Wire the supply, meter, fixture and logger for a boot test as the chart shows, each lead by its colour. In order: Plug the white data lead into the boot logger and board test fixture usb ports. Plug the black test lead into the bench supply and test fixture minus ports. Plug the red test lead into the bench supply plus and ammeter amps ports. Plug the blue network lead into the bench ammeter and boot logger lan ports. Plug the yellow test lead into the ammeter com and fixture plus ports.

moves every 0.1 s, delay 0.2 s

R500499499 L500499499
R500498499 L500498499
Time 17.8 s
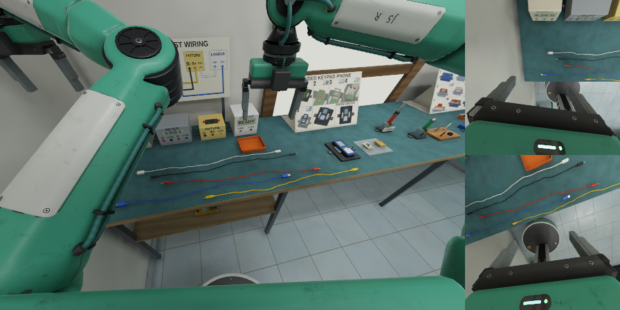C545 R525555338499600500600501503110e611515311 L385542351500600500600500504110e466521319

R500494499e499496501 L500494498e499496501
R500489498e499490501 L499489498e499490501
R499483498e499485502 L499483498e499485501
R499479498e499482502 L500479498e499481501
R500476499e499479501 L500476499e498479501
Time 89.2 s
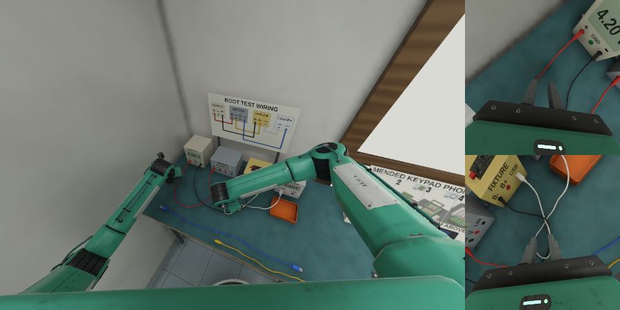C545 R512674338533590529542513410023e579589329 L420675374485591539593499536024e393640267

R540501456497519499500 L499500474500483500500
R540501456496519499500 L498500474500482500500
R540501456496519499500 L498499474500482500500
R539501456497519499500 L498500475500482500500
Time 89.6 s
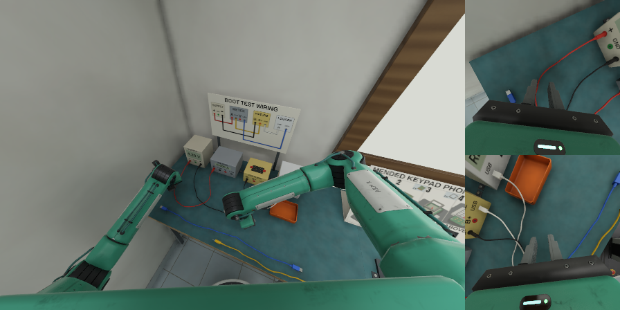C545 R528674320540590515517509402023e592594324 L419675363476591534581500559024e396645261

R538501456497519499500 L498500475499482500500e508506490
R539500457497519499500 L498500474499482501500
R538500458497518500500 L498500474500482501500
R538502457497518501503 L498502474500482500503
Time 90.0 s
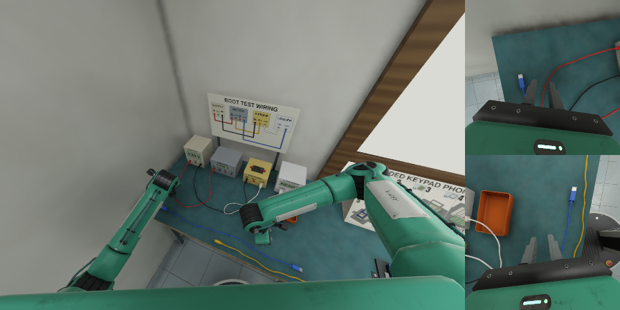C545 R544675302543590500489505401023e607598316 L418676353467591526562500578024e400648256

R535509460497516501500 L498509476500484500500
R529516467497513500500 L499517480500486500500
R517518480498509500500 L498519487500491500500
R506515492 L499515494499496500500
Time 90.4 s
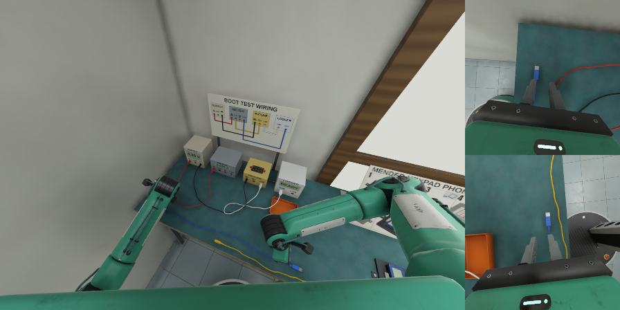C545 R559679285540591486466501406023e623600304 L417680343462591518542499591027e404651249

R501510498 L499509498
R500506498 L500506499500500500500
R500502498
hold
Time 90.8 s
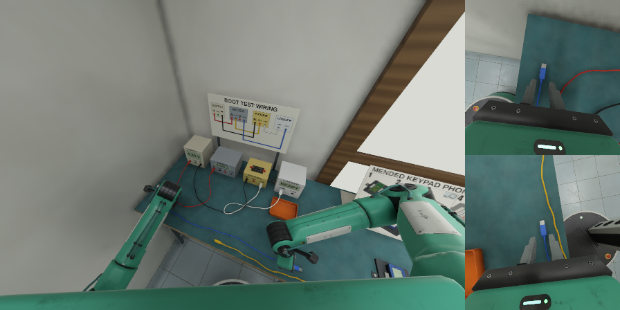C545 R561684283539591484463500407026e625602301 L417684341461591516538500592027e406652247

hold
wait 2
R500500499500501500500
L499499499
L499500500
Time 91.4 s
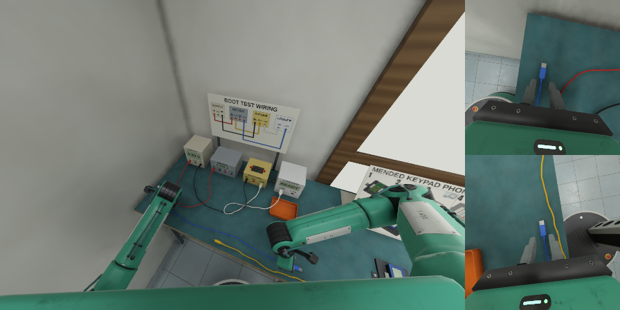C545 R561684283539591484462500407026e625602301 L417685341461591516538500592027e406652247

hold
hold
hold
R504504498500500500497 L495504500500500500497
R507510496 L490510502
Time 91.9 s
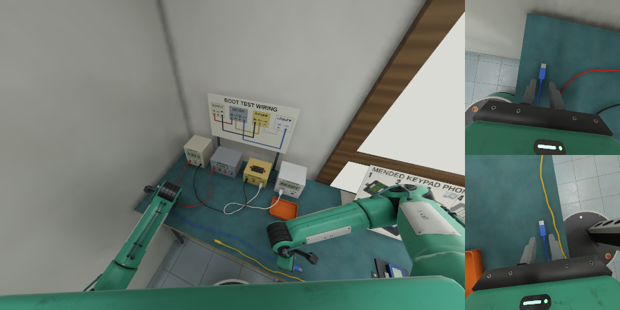C545 R561684283539591484462500408026e625602301 L417685342461591516538500592027e406652247

R510517494 L487516503500499500500e494498501
R510519494 L487518504
R507516496 L490516503
R503512498 L495512501
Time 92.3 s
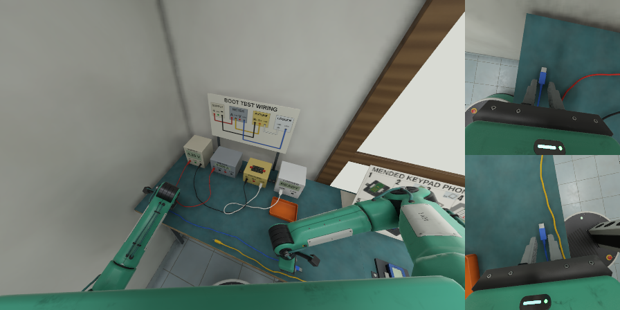C545 R564689282539591484462500408023e627603299 L413690343461591515538500593024e404652247

R501506498
L499503499
R500502499500500500476 L499503499500500500477
hold
